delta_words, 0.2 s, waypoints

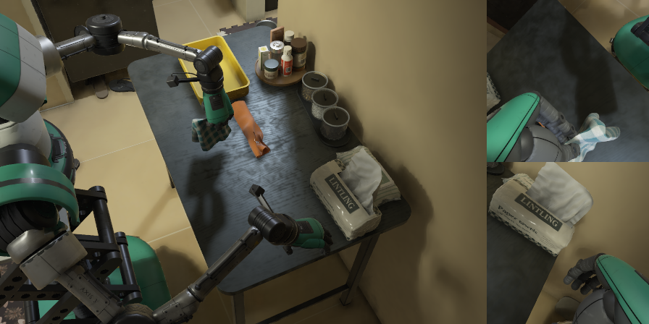R 123 1005 522, 1 100 -1, 93 -1 37, 56, tips 15 12 124, 21 82 126, 4 82 125, -13 82 122, -28 85 109. L -118 978 915, -16 88 44, -33 -47 82, 1, tips 14 -35 125, 21 -50 126, 4 -51 126, -12 -47 122, -28 -49 109. Base. Camera 1127, -2 79 61, 100 2 0

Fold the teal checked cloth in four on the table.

R right 0 close 1t500500500i500499500l500500500 L right 1 down 8 near 3 tipaway 9 tipleft 4 close 1t502481493i499510495m500506497r500500500l500500500 B500500500
